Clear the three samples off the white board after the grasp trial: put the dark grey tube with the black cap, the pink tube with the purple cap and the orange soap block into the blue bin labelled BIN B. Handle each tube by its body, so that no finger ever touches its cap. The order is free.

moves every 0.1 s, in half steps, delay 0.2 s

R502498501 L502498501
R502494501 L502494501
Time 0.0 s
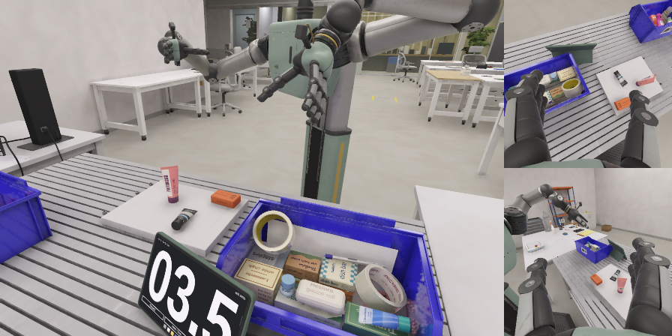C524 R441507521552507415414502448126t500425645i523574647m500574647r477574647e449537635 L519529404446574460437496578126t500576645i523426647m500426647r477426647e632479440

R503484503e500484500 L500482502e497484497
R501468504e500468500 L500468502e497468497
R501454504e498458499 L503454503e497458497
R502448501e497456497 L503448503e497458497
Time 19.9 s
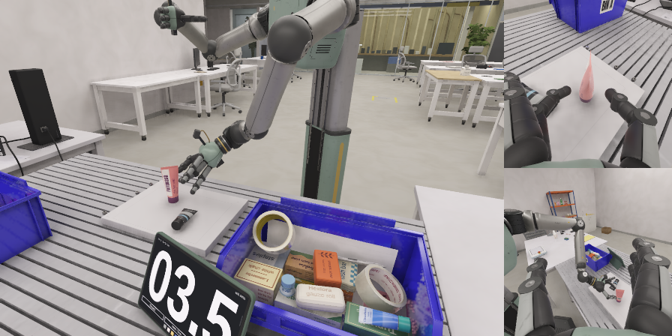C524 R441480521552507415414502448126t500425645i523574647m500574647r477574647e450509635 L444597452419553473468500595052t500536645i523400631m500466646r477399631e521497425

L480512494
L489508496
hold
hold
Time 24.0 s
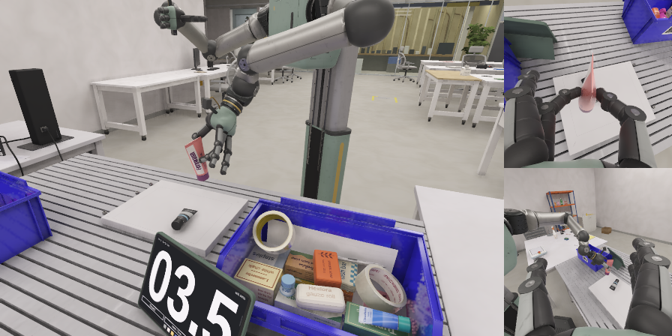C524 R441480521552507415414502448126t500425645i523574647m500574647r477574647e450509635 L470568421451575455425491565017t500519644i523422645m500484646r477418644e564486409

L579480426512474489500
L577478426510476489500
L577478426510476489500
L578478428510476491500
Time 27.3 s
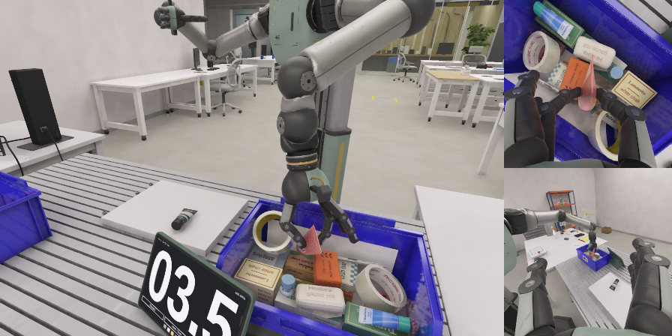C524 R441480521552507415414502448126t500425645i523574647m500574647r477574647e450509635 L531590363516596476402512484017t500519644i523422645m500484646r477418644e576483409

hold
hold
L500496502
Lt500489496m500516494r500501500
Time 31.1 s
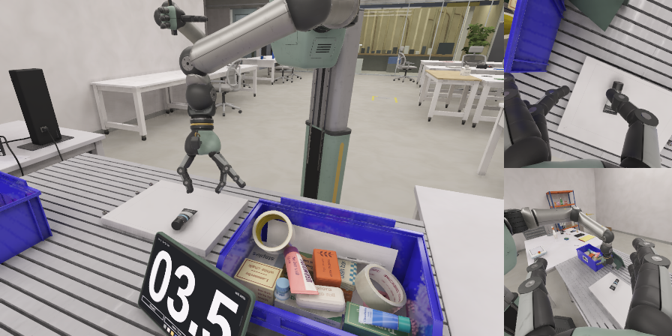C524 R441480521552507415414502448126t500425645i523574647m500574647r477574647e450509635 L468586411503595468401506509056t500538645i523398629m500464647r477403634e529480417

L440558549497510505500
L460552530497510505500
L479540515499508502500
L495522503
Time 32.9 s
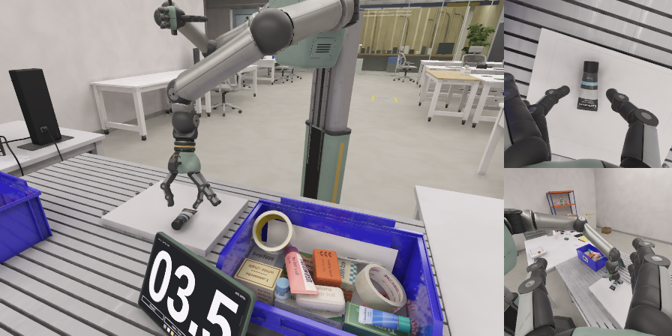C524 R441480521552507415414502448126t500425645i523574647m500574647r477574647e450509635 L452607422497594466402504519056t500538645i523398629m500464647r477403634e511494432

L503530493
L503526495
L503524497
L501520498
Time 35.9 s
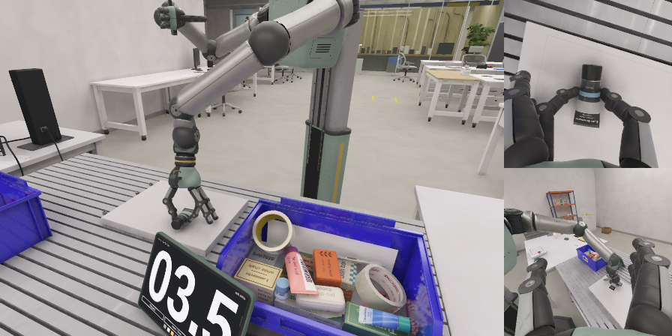C524 R441480521552507415414502448126t500425645i523574647m500574647r477574647e450509635 L452614420496594466402503519028t500526645i523412640m500480646r477411640e511499434

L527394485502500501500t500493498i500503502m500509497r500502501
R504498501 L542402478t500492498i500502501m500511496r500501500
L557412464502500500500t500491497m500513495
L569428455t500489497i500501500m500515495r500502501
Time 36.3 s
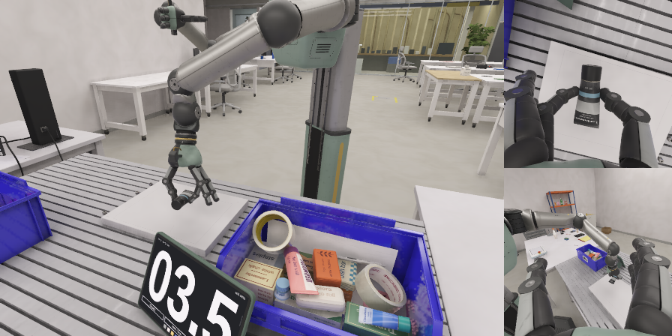C524 R441480521552507415414502448126t500425645i523574647m500574647r477574647e450509635 L454595418496594466402502520029t500526645i523418644m500480647r477413641e517487425

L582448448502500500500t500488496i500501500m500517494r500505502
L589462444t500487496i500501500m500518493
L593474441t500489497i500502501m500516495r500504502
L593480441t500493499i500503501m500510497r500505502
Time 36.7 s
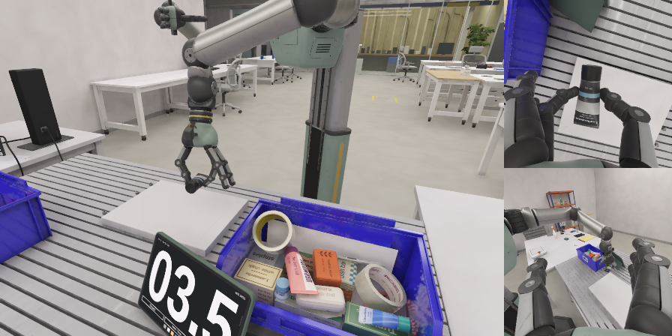C524 R441480521552507415414502448126t500425645i523574647m500574647r477574647e450509635 L469580409495594467402502520028t500526645i523419644m500480647r477416642e535478415

L593484441502500500500t500495499i500501500m500509498r500502501
L591484443i500499499m500509497r500501500
L593484443i500497498r500498499
L593484441i500497499r500497499
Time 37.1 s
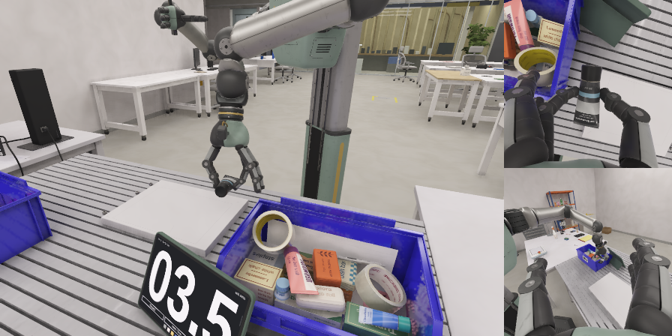C524 R441480521552507415414502448126t500425645i523574647m500574647r477574647e450509635 L488575396495595468402502520029t500526645i523422645m500480647r477421645e557476409

L595484441500500502500
L593484443
L593486443
L593490443502500500500
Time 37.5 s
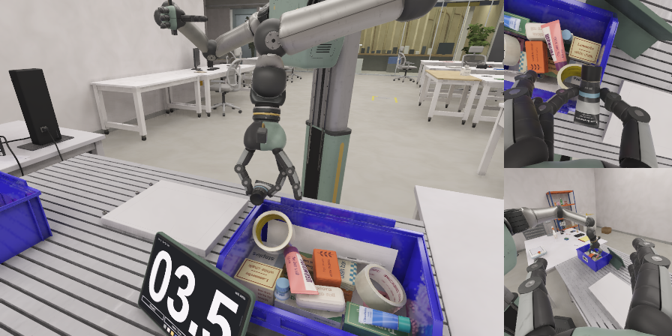C524 R441480521552507415414502448126t500425645i523574647m500574647r477574647e450509635 L511572382494595469402501520029t500526645i523419643m500480647r477418643e586476410

L591500443
L589514444e559510523
L577538453e537514518
L559556463500500502500
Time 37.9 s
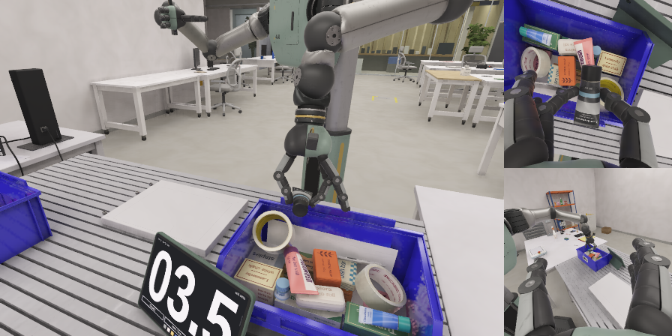C524 R441480521552507415414502448126t500425645i523574647m500574647r477574647e450509635 L529571371494595471402500520029t500526645i523419644m500480647r477418643e598477414

L534554480t500493498m500510497
L517544494500500500500t500492498i500501500m500512496r500502500
L502522501t500491497i500502501m500514495r500502501
Lt500492498i500503501m500512496r500503501
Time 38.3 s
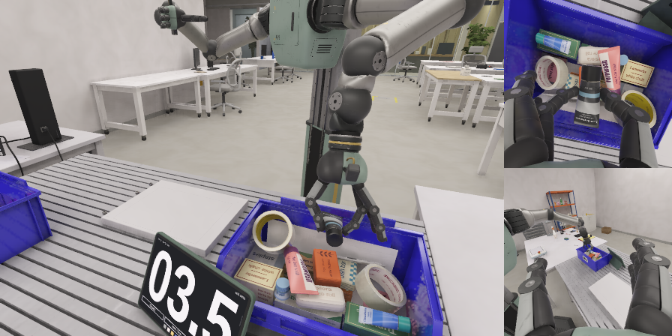C524 R441480521552507415414502448126t500425645i523574647m500574647r477574647e449509635 L542582362494596471402500520029t500526645i523419644m500480647r477418643e604479416

Lt500494498m500510497
L503496503i500501500m500509497r500501500
Li500498499r500498499
Li500497499r500497499
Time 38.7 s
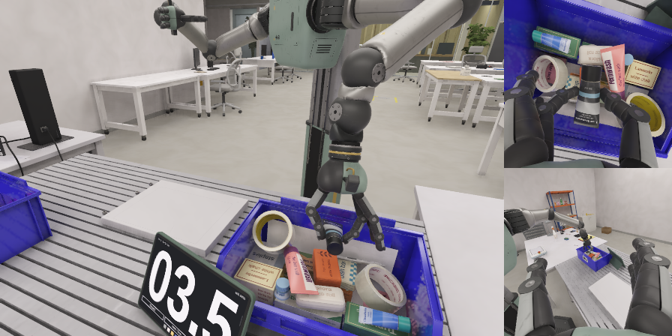C524 R441480521552507415414502448126t500425645i523574647m500574647r477574647e449509635 L542585362494596471402500520028t500526645i523422645m500480647r477421645e603479415

Li500497499
L499496504
L499496504
hold
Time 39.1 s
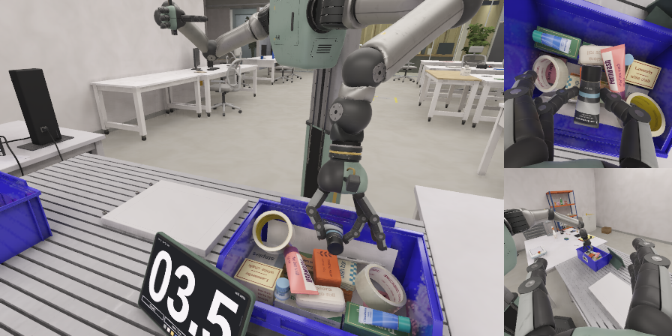C524 R441480521552507415414502448126t500425645i523574647m500574647r477574647e449509635 L542585362494596471402500520029t500526645i523419643m500480647r477418643e603479415

hold
L501516504
L499534504
L499542504
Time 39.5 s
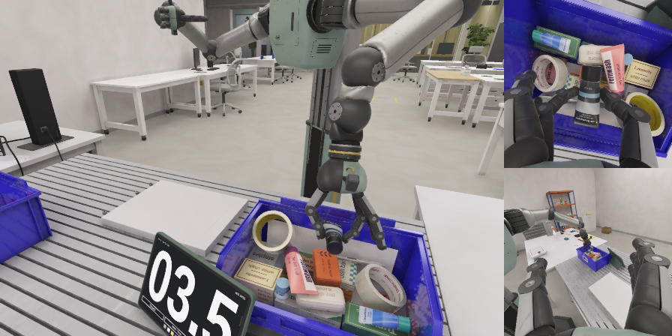C524 R441480521552507415414502448126t500425645i523574647m500574647r477574647e449509635 L542585362494596471402500520029t500526645i523418643m500480647r477418643e603479415

L497542505t500493498m500511496
L499536506t500492498i500502501m500513496r500502501
L501526504t500490497i500503501m500515495r500503501
L501512504t500492498m500512496
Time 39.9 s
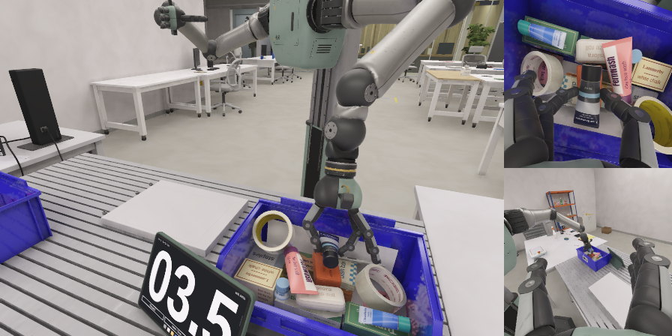C524 R441480521552507415414502448126t500425645i523574647m500574647r477574647e449509635 L541594363494596471402500520028t500526645i523418643m500480647r477418644e598479413

L501502504t500494499m500509498
Li500499500r500499499
Li500497499m500509497r500497499
Lt500496499i500498499m500507498r500498499
Lt500499499i500501500m500502499r500500501
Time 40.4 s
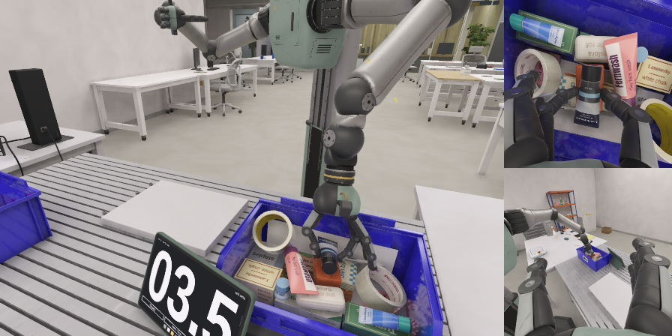C524 R441480521552507415414502448126t500425645i523574647m500574647r477574647e449509635 L542597363494596471402500520029t500526645i523421644m500480647r477421644e595479413

Lt500501500i500502501m500499500r500502501
Lr500502501
Lt500501500m500499500
Lt500501500m500499500
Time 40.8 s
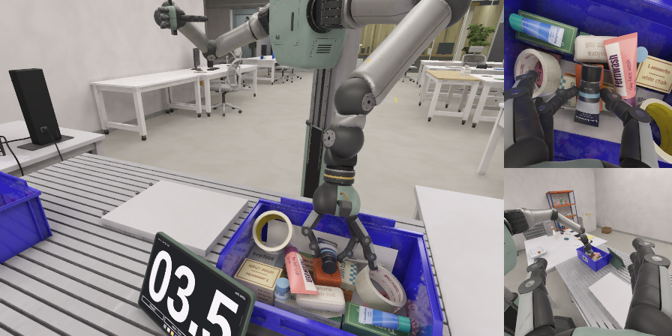C524 R441480521552507415414502448126t500425645i523574647m500574647r477574647e449509635 L541597363494596471402500520031t500527645i523421644m500478647r477420644e595479413

Lt500503500i500496498m500496500r500496498
Lt500507500i500489494m500492500r500488494
Lt500506500i500486492m500492500r500486492
Lt500503500i500485490r500487492
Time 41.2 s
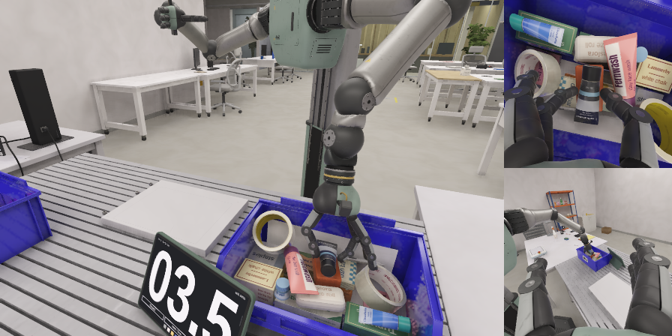C524 R441480521552507415414502448126t500425645i523574647m500574647r477574647e449509635 L541597363494596471402500520037t500530645i523418643m500475647r477418643e596479413

Li500487491r500489492
Li500490492r500490492
Lr500492494
Li500498498
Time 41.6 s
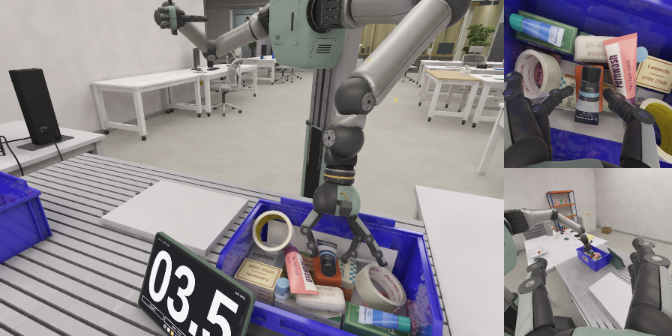C524 R441480521552507415414502448126t500425645i523574647m500574647r477574647e449509635 L541597363494596471402500520046t500533645i523402633m500469647r477404635e596479413

hold
Li500498498r500499499
Li500497498
L500494502
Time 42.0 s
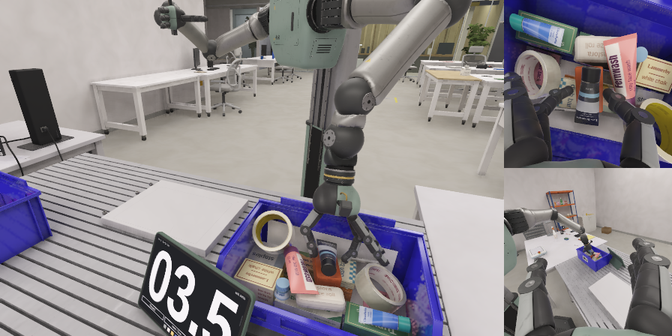C524 R441480521552507415414502448126t500425645i523574647m500574647r477574647e449509635 L541597363494596471402500520046t500533645i523401633m500469647r477398630e596479413

L500474502i500496496
L503450503i500497497
L503422503
L503400505
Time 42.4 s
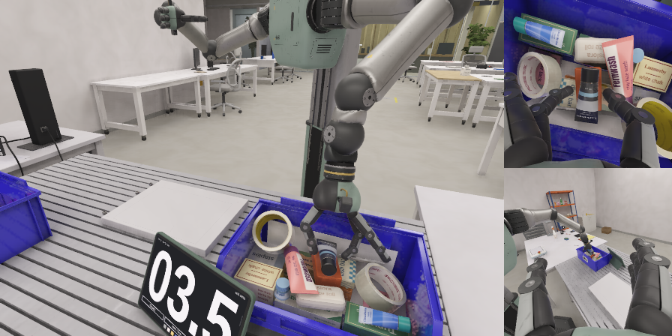C524 R441480521552507415414502448126t500425645i523574647m500574647r477574647e449509635 L541592363494596471402500520046t500533645i523399630m500469647r477398629e599479414

L506392517
L510394533
L515408556e547508526
L522428577e550502527
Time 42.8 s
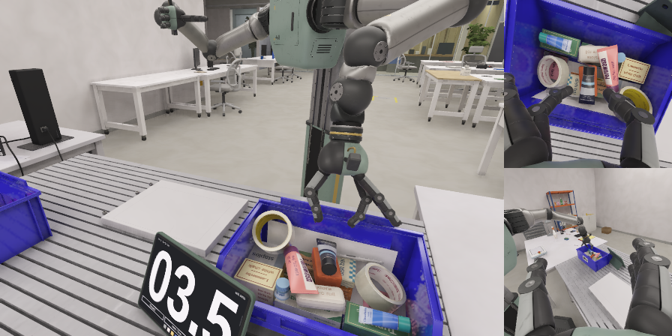C524 R441480521552507415414502448126t500425645i523574647m500574647r477574647e450509635 L542573365493595471402499521046t500533645i523398629m500469647r477398629e607478417

L526448594e546486528
Re498494500 L529466604e541468527
Re499498502 L527476605e535458527
L527482598e528456524
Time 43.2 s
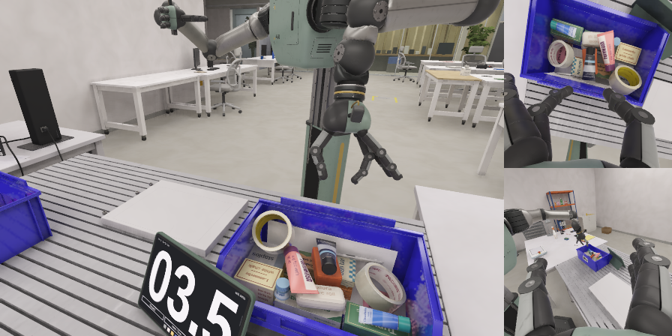C524 R441480521552507415414502448126t500425645i523574647m500574647r477574647e450509635 L546559382493595471402500520046t500533645i523398629m500469647r477398629e618477424

L520486577e519458518
L512492553e506466509
L506496527e503482503
hold
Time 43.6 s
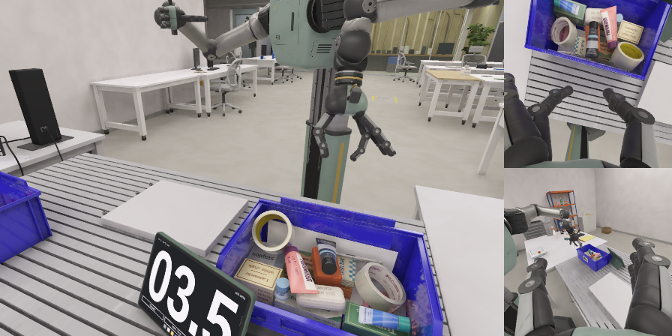C524 R441480521552507415414502448126t500425645i523574647m500574647r477574647e449508636 L551556400494595470402500520046t500533645i523398629m500469647r477398629e625468430

hold
hold
hold
L503498503
